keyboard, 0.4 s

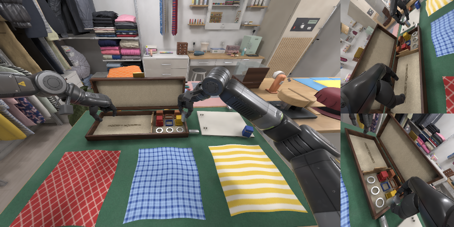R 69 344 413, 0 100 0, -61 0 80, 11, tips 15 28 124, 15 63 125, 6 45 63, -10 42 56, -22 41 51. L -283 343 385, -10 98 14, -79 1 -61, 26, tips 15 -19 124, 15 -75 125, 6 -43 74, -10 -40 66, -21 -39 59. Base. Head -3 30. Camera 1270, 1 64 77, 100 -1 0

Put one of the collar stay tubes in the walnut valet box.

R> a85 f1 s7 e1 x11 L> x1
